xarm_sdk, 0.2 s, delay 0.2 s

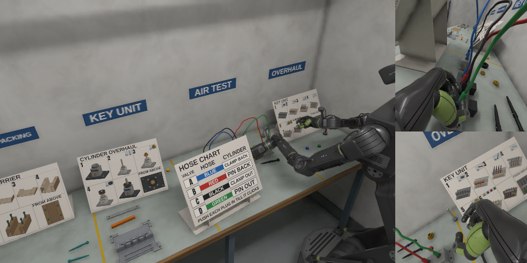R 516 -37 205, 65 57 -50, 65 -76 -2, 12, tips 17 28 107, 17 66 108, 6 44 74, -10 40 66, -21 39 60. L 644 285 69, 76 27 -60, 29 -95 -6, 9, tips 18 -30 106, 18 -65 108, 7 -44 74, -10 -41 66, -21 -39 60. Base. Camera -249 1278 1055, 69 -50 -52, -61 -79 -5
right.set_servo_cartesian([515.7, -37.4, 204.5, -177.2, -60.3, 38.0])
right.set_gripper_position(108)
right.move_thumb(17.4, 27.8, 106.6)
right.move_index(17.3, 66.3, 107.9)
right.move_middle(6.2, 43.7, 73.7)
right.move_ring(-10.0, 40.0, 65.9)
right.move_little(-21.2, 38.7, 60.0)
left.set_servo_cartesian([643.6, 285.1, 68.9, -174.1, -53.1, 12.3])
left.set_gripper_position(80)
left.move_thumb(17.7, -30.2, 106.5)
left.move_index(17.7, -64.6, 108.2)
left.move_middle(6.5, -43.7, 73.9)
left.move_ring(-9.8, -40.7, 66.0)
left.move_little(-21.2, -39.1, 59.7)
base.move(0.0, 0.0, 0.0)

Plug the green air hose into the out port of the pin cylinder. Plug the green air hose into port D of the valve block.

right.set_servo_cartesian([515.6, -37.3, 204.5, -177.1, -60.3, 37.8])
right.set_gripper_position(105)
right.move_thumb(17.7, 28.2, 106.6)
right.move_index(17.7, 66.1, 108.0)
right.move_middle(6.2, 43.8, 73.9)
right.move_ring(-10.1, 40.2, 65.4)
right.move_little(-20.9, 38.6, 60.1)
left.set_servo_cartesian([648.7, 282.4, 71.3, -174.0, -53.2, 12.2])
left.set_gripper_position(78)
left.move_thumb(18.0, -30.3, 106.6)
left.move_index(17.4, -65.2, 108.5)
left.move_middle(6.5, -43.8, 74.0)
left.move_ring(-9.9, -40.8, 65.7)
left.move_little(-20.9, -39.1, 59.7)
base.move(-0.1, 0.0, 0.0)
